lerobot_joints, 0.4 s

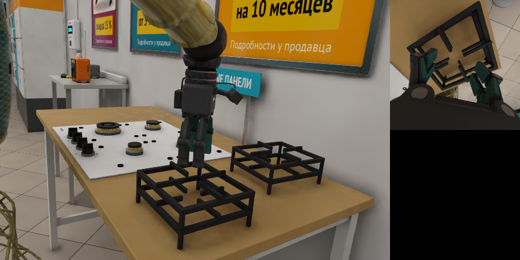R joints 141 74 30 125 -85 -74 -99, 559 -421 140, 0 0 -100, -60 -80 0, 82. Torso joints 659. Base. Camera 283 -965 344, 43 87 -24, 90 -43 7
{"j1.pos": 141.4, "j2.pos": 73.6, "j3.pos": 29.9, "j4.pos": 125.1, "j5.pos": -85.0, "j6.pos": -74.5, "j7.pos": -99.1, "grip.pos": 73, "t1.pos": 659.3, "forward.pos": 0.0, "left.pos": 0.0, "turn_left.pos": 0.0}

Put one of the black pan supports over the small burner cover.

{"j1.pos": 140.6, "j2.pos": 73.3, "j3.pos": 29.4, "j4.pos": 125.0, "j5.pos": -85.9, "j6.pos": -73.4, "j7.pos": -98.7, "grip.pos": 73, "t1.pos": 659.2, "forward.pos": 0.0, "left.pos": 0.0, "turn_left.pos": 0.0}
